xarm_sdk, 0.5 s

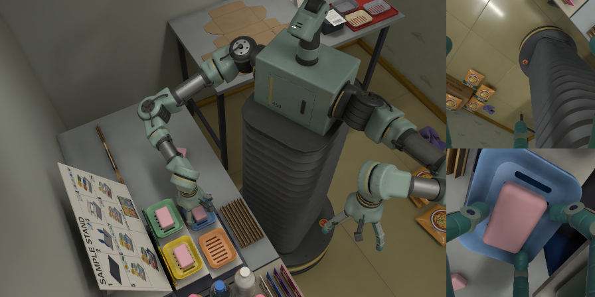R 472 -135 93, -2 1 -100, 86 -50 -2, 69, tips 0 -45 146, 35 21 146, -36 22 146. L 343 361 378, 0 0 -100, 72 -70 -1, 142, tips 0 82 147, 71 -41 147, -71 -41 147. Base. Camera 913 393 1419, -44 -37 -82, -60 80 -4
right.set_servo_cartesian([472.1, -135.2, 93.0, -178.8, 0.1, 59.8])
right.set_gripper_position(413)
right.move_thumb(0.0, -44.5, 146.3)
right.move_index(35.4, 20.7, 146.3)
right.move_middle(-35.9, 21.6, 146.1)
left.set_servo_cartesian([343.4, 360.5, 377.8, -179.7, 0.0, 45.9])
left.set_gripper_position(850)
left.move_thumb(0.0, 82.0, 146.6)
left.move_index(71.1, -41.0, 146.5)
left.move_middle(-71.1, -41.0, 146.5)
base.move(0.0, 0.0, 0.0)

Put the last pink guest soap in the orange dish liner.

right.set_servo_cartesian([474.4, -136.8, 120.2, -178.8, 0.1, 59.8])
right.set_gripper_position(417)
right.move_thumb(0.0, -43.2, 146.1)
right.move_index(36.1, 21.0, 146.5)
right.move_middle(-36.5, 22.0, 146.1)
left.set_servo_cartesian([343.5, 360.6, 377.8, -179.6, 0.0, 45.9])
base.move(0.1, 0.1, 0.0)
